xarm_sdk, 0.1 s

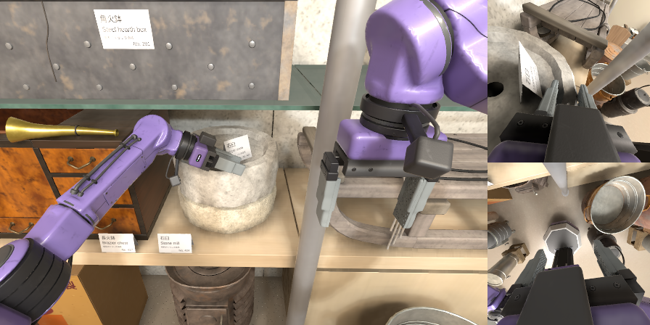R 396 -151 328, 0 0 -100, 0 -100 0, 94. L 696 28 221, 15 -88 -46, -97 -23 12, 41. Camera 141 3 553, 86 1 -50, 1 -100 0
right.set_servo_cartesian([396.1, -150.9, 328.1, -180.0, 0.0, -0.1])
right.set_gripper_position(850)
left.set_servo_cartesian([696.4, 27.6, 221.0, 165.5, -61.7, -63.6])
left.set_gripper_position(369)

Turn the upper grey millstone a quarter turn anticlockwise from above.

right.set_servo_cartesian([395.7, -151.7, 328.2, -179.9, 0.0, -0.2])
left.set_servo_cartesian([695.7, 14.5, 210.0, 164.1, -60.8, -57.9])
left.set_gripper_position(272)
